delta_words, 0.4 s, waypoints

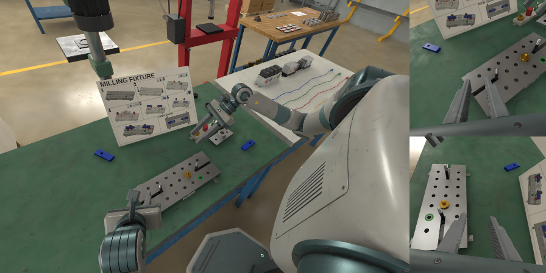R 28 612 535, -64 70 -33, -46 0 89, 46. L -141 612 260, -11 69 72, 99 0 15, 28. Camera 1603, 8 75 66, 99 -10 0

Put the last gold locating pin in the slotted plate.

R right 26 down 46 away 126 cw 10 open 3 L right 0 tipaway 0
